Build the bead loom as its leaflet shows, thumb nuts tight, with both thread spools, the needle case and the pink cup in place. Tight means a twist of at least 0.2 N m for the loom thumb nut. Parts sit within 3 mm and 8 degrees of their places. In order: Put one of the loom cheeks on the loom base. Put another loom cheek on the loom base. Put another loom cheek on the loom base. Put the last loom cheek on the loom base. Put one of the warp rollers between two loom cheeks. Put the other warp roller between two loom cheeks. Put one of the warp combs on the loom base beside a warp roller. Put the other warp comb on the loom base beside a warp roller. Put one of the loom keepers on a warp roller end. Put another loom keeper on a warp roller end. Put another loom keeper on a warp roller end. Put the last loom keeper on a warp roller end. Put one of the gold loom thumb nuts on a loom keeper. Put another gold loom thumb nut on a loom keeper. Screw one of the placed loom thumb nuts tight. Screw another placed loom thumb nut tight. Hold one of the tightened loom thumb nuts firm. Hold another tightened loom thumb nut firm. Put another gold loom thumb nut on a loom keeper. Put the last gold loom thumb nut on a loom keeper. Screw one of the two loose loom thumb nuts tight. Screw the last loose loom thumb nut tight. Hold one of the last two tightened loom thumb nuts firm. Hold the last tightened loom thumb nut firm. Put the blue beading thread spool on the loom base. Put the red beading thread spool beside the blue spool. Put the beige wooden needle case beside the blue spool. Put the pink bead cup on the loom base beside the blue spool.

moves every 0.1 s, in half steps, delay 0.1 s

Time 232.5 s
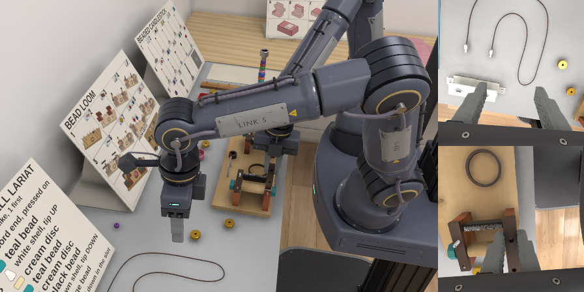C539 R542681447500600501598501481016e582565482 L488652374500600501507499600060e563569374

hold
R501498502
hold
R499502502
R501508502
R501510502
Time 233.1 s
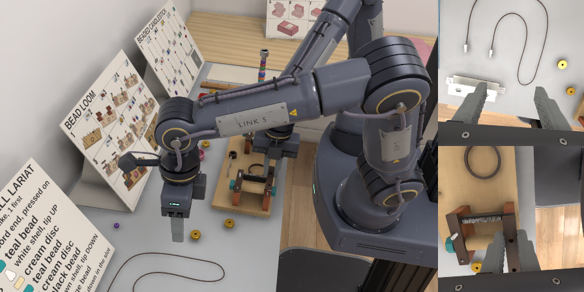C539 R541682446500600500598500481016e581566481 L488652374500600501507499600060e563569374

R502510501
R502508501
R502508501
R502508501
R502510501
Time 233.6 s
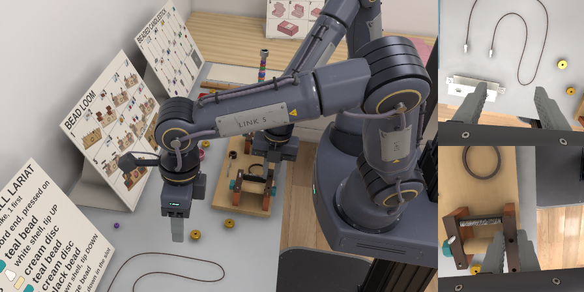C539 R541684446500600500598500481016e580567480 L488652374500600501507499600060e563569374

R502510501
R502510501
R502508501
R502510501
R502510501
